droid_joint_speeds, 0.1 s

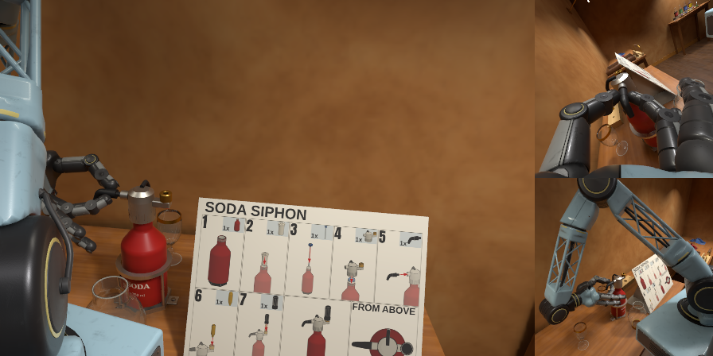R joints -32 46 22 119 -52 109 -61, 446 154 250, 13 -99 -8, -84 -7 -54, 9, tips 0 -17 175, 30 98 175, 0 15 177, -30 99 175. Torso joints 522. Camera -153 -309 632, 88 22 -43, 27 -96 7

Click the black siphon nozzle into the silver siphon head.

[-0.11, -0.07, -0.17, 0.05, 0.02, -0.15, -0.08, 1.00, 0.000, 0.000, 0.000, 0.000, 0.000, 0.000, 0.000, 0.000, 0.000, 0.000, 0.000, 0.000, 0.010]
